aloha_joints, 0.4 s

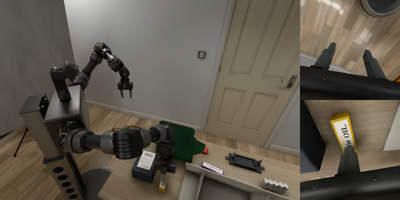R joints 126 44 -145 97 -74 18 -104, 482 -489 52, -14 -21 -97, 83 -56 0, 0. L joints 136 24 -113 118 -68 35 -114, 442 169 200, 0 0 -100, -90 44 0, 60. Torso joints 691. Base. Camera 263 -911 871, 28 79 -55, 94 -34 -1
[2.372, 0.421, -1.975, 2.051, -1.182, 0.615, -1.998, 0.54, 2.197, 0.765, -2.526, 1.701, -1.297, 0.322, -1.819, 0.00, 0.691, 0.000, 0.000, 0.000]

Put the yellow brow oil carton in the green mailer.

[2.372, 0.419, -1.974, 2.051, -1.182, 0.616, -1.996, 0.54, 2.209, 0.737, -2.509, 1.699, -1.319, 0.346, -1.797, 0.46, 0.691, 0.000, 0.000, 0.000]
